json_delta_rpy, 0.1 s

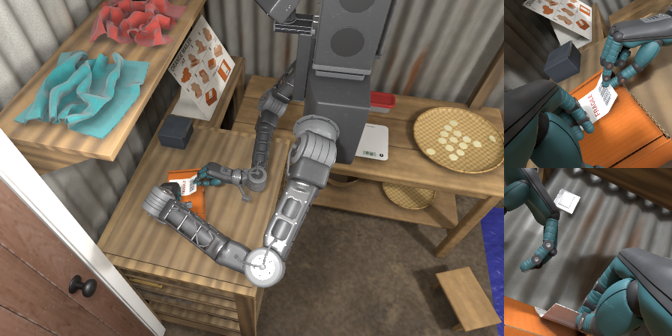R 436 178 104, 83 17 -53, 55 -8 83, 0, tips 16 41 123, 18 52 125, 6 45 63, -10 43 55. L 467 303 135, 1 0 -100, -28 96 -1, 41, tips 15 -19 124, 21 -75 125, 4 -75 125, -13 -76 121. Base. Camera 73 895 1216, 13 -59 -80, -98 -19 -2

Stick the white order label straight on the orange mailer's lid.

{"right": {"position": {"x": -0.5, "y": -0.9, "z": -2.4}}}
